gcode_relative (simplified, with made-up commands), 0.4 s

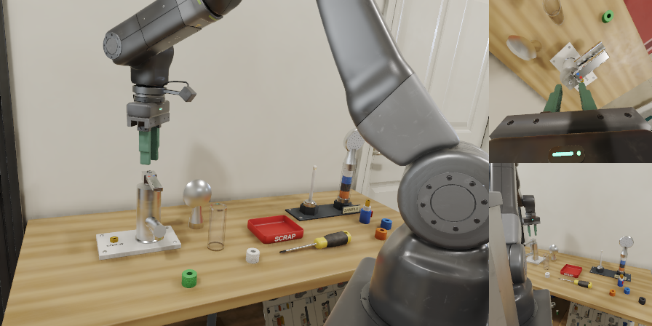R 640 -45 208, 0 -1 -100, -36 93 0, 30. Base. Camera 91 495 415, 48 -84 -26, -85 -51 8

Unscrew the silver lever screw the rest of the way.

G91 G1 X0.2 Y0.6 Z-5.4 A0.0 B0.0 C0.0 S17.5
